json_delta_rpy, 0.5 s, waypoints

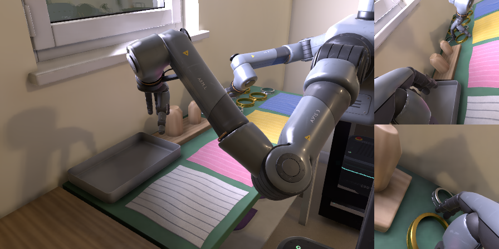R 536 -126 803, 1 -1 -100, 92 -38 1, 96, tips 17 -13 122, 29 106 123, 6 107 125, -13 40 67. L 447 392 1005, 0 -1 -100, -60 80 -1, 96, tips 17 13 122, 29 -106 123, 6 -107 125, -18 -107 121. Base. Camera -34 967 1344, 52 -74 -43, -83 -56 -3

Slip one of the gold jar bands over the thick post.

{"right": {"position": {"x": 0.3, "y": 0.4, "z": -9.9}, "rotation": {"roll": 0.0, "pitch": -0.1, "yaw": 0.0}, "thumb": {"thumb_x": 0.0, "thumb_y": 0.3, "thumb_z": 0.1}, "ring": {"ring_x": 0.1, "ring_y": 0.0, "ring_z": -0.1}}, "base": {"forward": 0.1, "left": 0.0, "turn_left": 0.0}}
